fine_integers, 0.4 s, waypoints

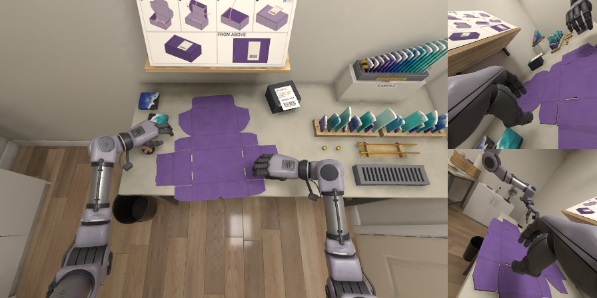R 397 -139 953, 9 45 -89, 17 87 46, 40, tips 15 19 124, 23 74 125, 5 74 125, -13 75 122, -34 75 109. L 544 228 953, 27 -37 -89, -53 71 -46, 40, tips 15 -19 124, 23 -74 125, 5 -75 126, -11 -40 66, -27 -37 60. Base. Head 0 69. Camera 216 0 1678, 36 0 -93, 0 -100 0
39686,-13854,95312,2926,29968,7220,3976,1525,1940,12409,2294,7417,12527,500,7414,12523,-1328,7507,12185,-3397,7520,10948,54405,22762,95299,-9160,27718,-6698,3997,1480,-1949,12450,2294,-7412,12500,500,-7480,12553,-1130,-4008,6611,-2699,-3738,5970,0,0,0,-6,12007

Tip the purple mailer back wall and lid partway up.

39687,-13857,94233,2928,29970,7218,3973,1475,1876,12416,2269,7440,12473,500,7398,12518,-1356,7513,12182,-3416,7512,10951,54401,22744,94297,-9161,27716,-6701,3979,1541,-1873,12380,2292,-7418,12497,500,-7497,12510,-1128,-3992,6544,-2696,-3717,6001,-2,3,1,-3,12006
